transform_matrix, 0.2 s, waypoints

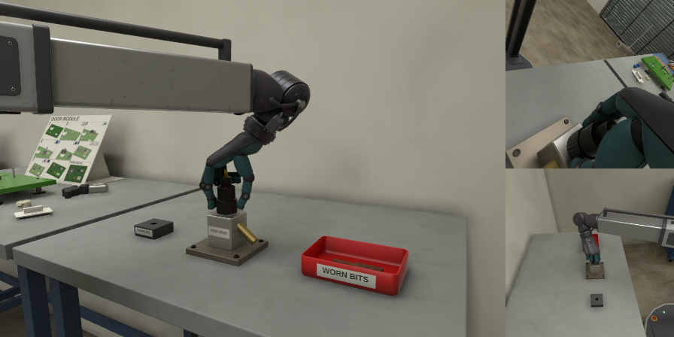R 667 -196 97, 0 0 -100, -41 91 0, 37, tips 15 23 123, 23 77 123, 6 73 123, -9 31 78, -18 32 70. Base. Camera 133 -586 264, 84 52 -16, 52 -85 -2
matrix: -0.912 -0.411 -0.002 0.667 -0.411 0.912 0.002 -0.196 0.001 0.003 -1.000 0.097; gripper: 0.037; thumb: 0.015 0.023 0.123; index: 0.023 0.077 0.123; middle: 0.006 0.073 0.123; ring: -0.009 0.031 0.078; little: -0.018 0.032 0.070
base: 0.000 0.000 0.000

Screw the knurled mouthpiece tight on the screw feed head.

matrix: -0.912 -0.409 -0.005 0.667 -0.409 0.912 0.006 -0.196 0.002 0.008 -1.000 0.097; gripper: 0.035; thumb: 0.015 0.021 0.122; index: 0.023 0.069 0.123; middle: 0.007 0.072 0.123; little: -0.018 0.032 0.071
